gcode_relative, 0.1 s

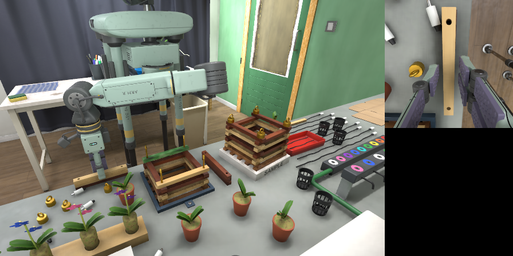R 482 -306 45, 0 0 -100, -100 1 0, 28. Base. Camera 1097 -297 471, -79 41 -46, 47 88 -1

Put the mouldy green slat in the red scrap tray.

G91 G1 X1.2 Y4.0 Z16.8
